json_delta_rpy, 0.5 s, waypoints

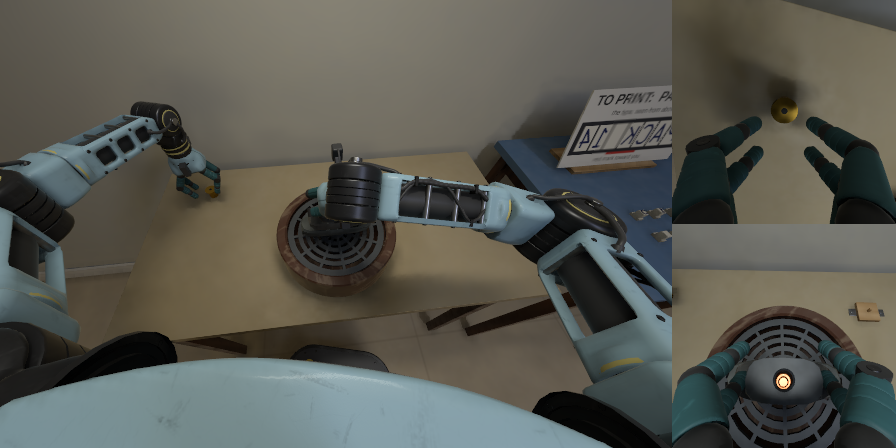R 442 50 179, 59 17 -79, 28 -96 0, 70, tips 18 -43 131, 19 43 131, -19 47 131, -19 -48 131. L 541 460 60, 0 0 -100, 43 -90 0, 45, tips 19 31 131, 19 -31 131, -19 -31 131, -19 31 131. Base. Head 7 56. Camera 125 11 564, 55 7 -83, 12 -99 0

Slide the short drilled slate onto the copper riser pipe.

{"right": {"position": {"x": -0.3, "y": -0.3, "z": -2.9}, "rotation": {"roll": -0.1, "pitch": 0.1, "yaw": 0.0}, "grip": 0.95, "thumb": {"thumb_x": 0.0, "thumb_y": -18.0, "thumb_z": 0.0}, "index": {"index_x": 0.0, "index_y": 18.0, "index_z": 0.0}, "middle": {"middle_x": 0.0, "middle_y": -25.7, "middle_z": 4.3}, "ring": {"ring_x": 0.0, "ring_y": 25.8, "ring_z": 4.4}}, "left": {"position": {"x": -0.1, "y": -0.6, "z": 0.3}, "thumb": {"thumb_x": 0.0, "thumb_y": 0.7, "thumb_z": -0.3}, "index": {"index_x": 0.0, "index_y": -0.6, "index_z": 0.0}, "middle": {"middle_x": 0.0, "middle_y": 0.2, "middle_z": -0.2}, "ring": {"ring_x": 0.0, "ring_y": 0.7, "ring_z": 0.1}}, "base": {"forward": 0.0, "left": 0.3, "turn_left": 0.0}, "head": {"pan": 0.1, "tilt": 0.0}}
